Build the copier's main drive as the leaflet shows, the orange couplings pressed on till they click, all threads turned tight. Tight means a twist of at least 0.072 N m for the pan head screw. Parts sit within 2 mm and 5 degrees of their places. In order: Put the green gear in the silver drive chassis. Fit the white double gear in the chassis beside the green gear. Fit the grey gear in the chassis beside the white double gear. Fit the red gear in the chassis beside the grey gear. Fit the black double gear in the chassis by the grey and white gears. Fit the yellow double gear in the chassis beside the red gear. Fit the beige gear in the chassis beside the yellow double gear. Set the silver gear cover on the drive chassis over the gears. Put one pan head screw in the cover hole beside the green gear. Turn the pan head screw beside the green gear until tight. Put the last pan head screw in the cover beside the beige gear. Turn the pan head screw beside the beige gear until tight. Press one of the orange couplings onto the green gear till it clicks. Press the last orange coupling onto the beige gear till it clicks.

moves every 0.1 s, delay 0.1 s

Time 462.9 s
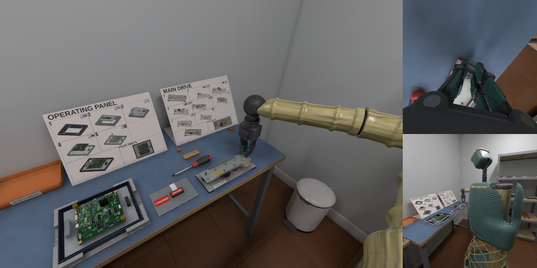C536 R552643408501600499578499437014e648573337 E480535

R493499502500448500500
R493500501500449500500
R493500499500449500500
R493499498500448500500
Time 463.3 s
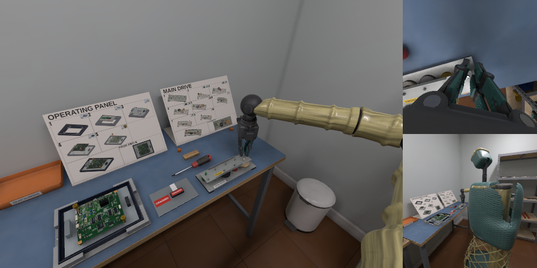C536 R549643409501600499599499510013e646573339 E480535

R493499497500448500500
R494500496500449500500e498503502
R495500495500449500500e499504501
R497500494500449500500e501502499
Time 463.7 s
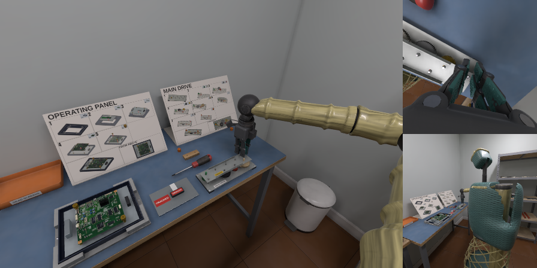C536 R547642408501600499563500578013e645572340 E480535

R497498494500449501500e502501498
R498499493499448501500
R500500493500449500500
R501500494500456500500
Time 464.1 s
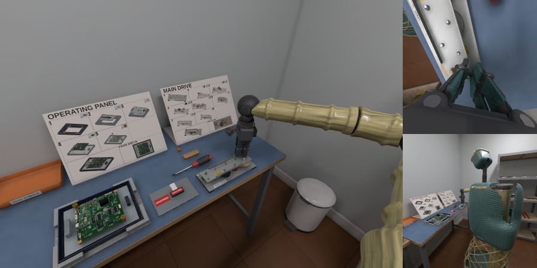C536 R546642405501600499488501599013e645573340 E480535

R501499495500465500500
R500500497500479500500
R500502499500493500487
R500502502500512500500
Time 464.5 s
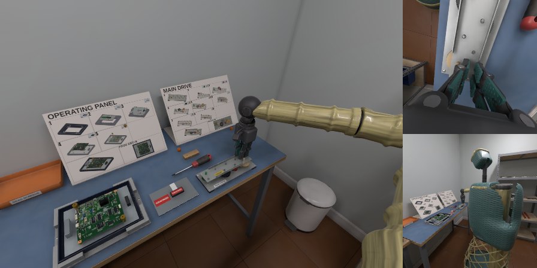C536 R546642404501600499447501585013e646573339 E480535

R498500505500530500500e496502504
R499500507500543499500e497503504
R499500508500549500500
R500500508501552500500
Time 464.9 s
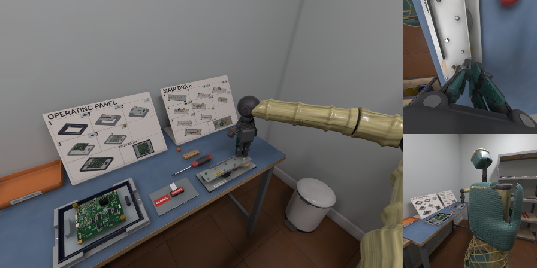C536 R546643405501600498493502600008e645574340 E480535

R501500508501553500500
R503500508501552500500
R505500507501552499500
R506500506501553499500e502501498
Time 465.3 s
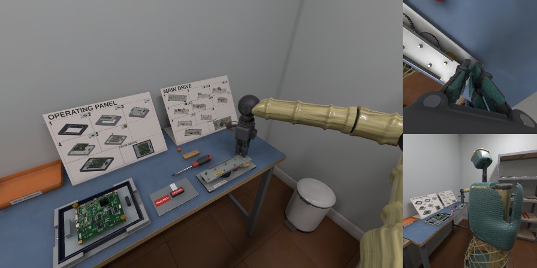C536 R547643408501600498565501576008e645573340 E480535

R507500504501553499500e503503497
R509500502501552499500e505503495
R509500500501552499500e506501494
R509500499501553498500e506500494
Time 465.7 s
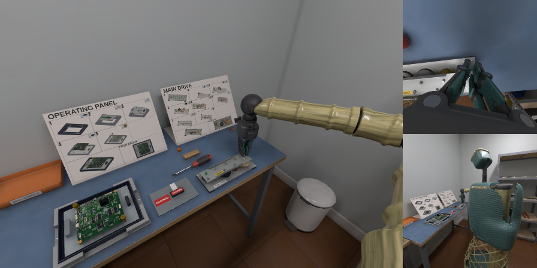C536 R550643409500600498600500507008e646573339 E480535

R508500498500552498500e505500495
R508500497500551499500e503501496
R507500496500546499500e503500496
R505500495500539499500e504502496
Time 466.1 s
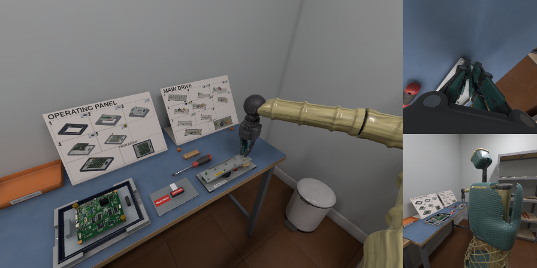C536 R552642408500600499576500435008e648573337 E480535

R504500495499527499500e503500497
R502500497499512499500
hold
hold
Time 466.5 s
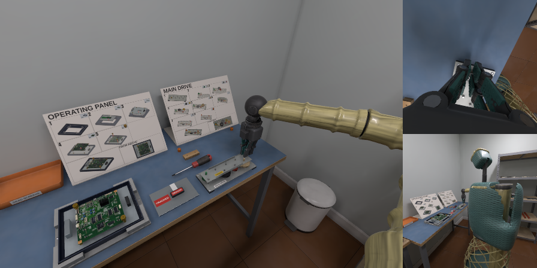C536 R553643407500600499553500415008e649574336 E480535

R501499499499500499510
R500497500499500499507
R499497500
hold
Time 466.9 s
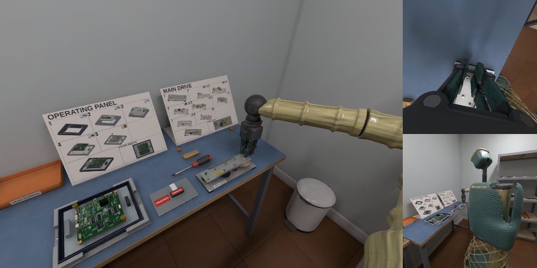C536 R553642408501600499553499415015e649573336 E480535

hold
hold
hold
hold
R498500501500487500500
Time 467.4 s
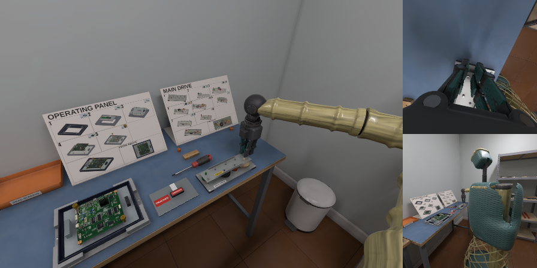C536 R553642408501600498552498415015e648573337 E480535

R497500503500472500500
R496501503500462500500
R496501503500459500500
R497500502501464500500
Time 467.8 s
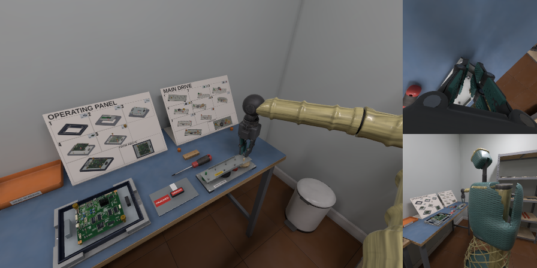C536 R552643409501600498584498446015e647573338 E480535

R497500501501473500485e498504502
R498501500500485500500
R498501500
hold
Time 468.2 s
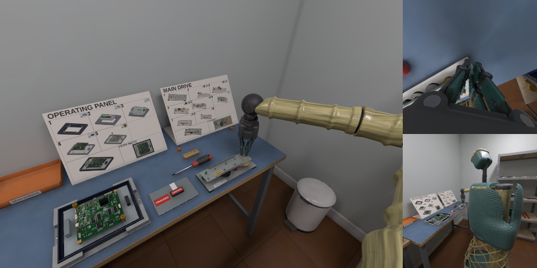C536 R551642409501600499597499477008e646573338 E480535

R500500499500502500500
R503500498500514500500
R505500497500527500500
R506500495500537500500
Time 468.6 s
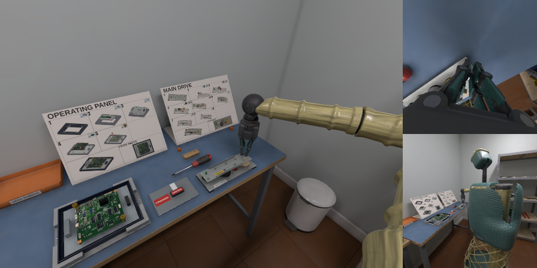C536 R551642409500600499593499463008e647573338 E480535

R507500494500542499500
R506500494499537499500
R505500495499528499500
R504500496499516499500
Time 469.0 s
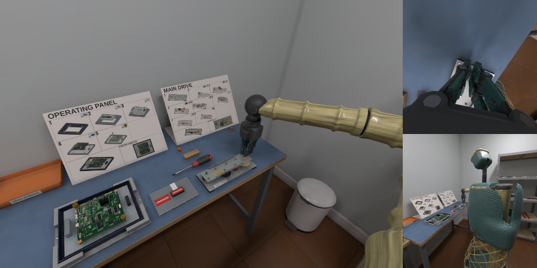C536 R553642407500600499560500420008e649572336 E480535

hold
hold
R502498499499500499510
R501497500499500499507
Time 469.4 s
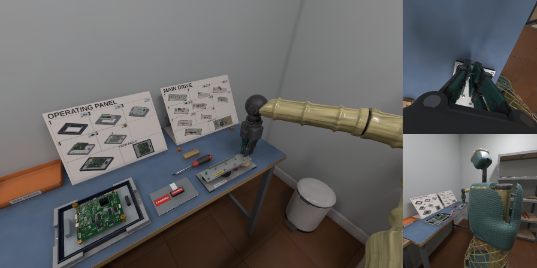C536 R553642407500600499552500415008e649572335 E480535

hold
R497499501
hold
hold
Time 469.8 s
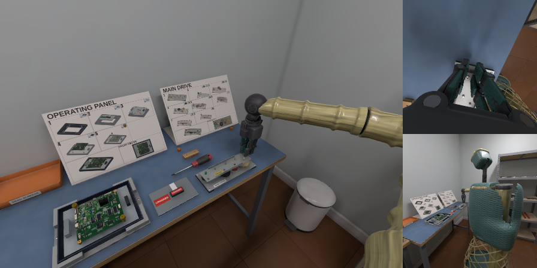C536 R553642408500600499552499415015e649572336 E480535

hold
hold
R499491499
R499481501500499499540e500498500
R498473509501498500540e496496504
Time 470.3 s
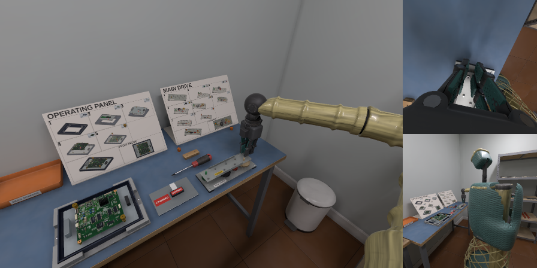C536 R553640408501600498552498415015e648571336 E480535

R497471517500494500540
R498479517500482500522
R498491513500469500500
R497497515501464500500
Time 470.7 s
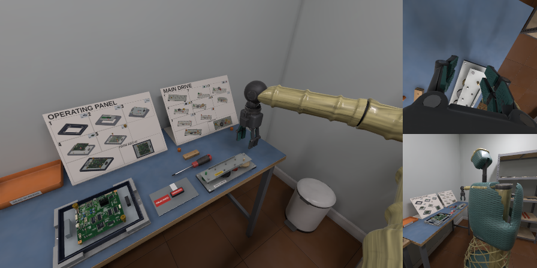C536 R552630413501600499563499423061e646569339 E480535

R496499519501464500500
R496500522501464500500e488500512
R495499524501464500500e487501513
R496499525501464500500e486499513
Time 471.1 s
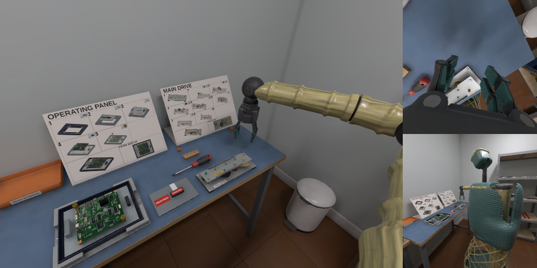C536 R551629422500600499595499468061e642568343 E480535

R496499525501464500500e486500513
R496499524501464500500
R495499525501464500500
R495500525501464500500
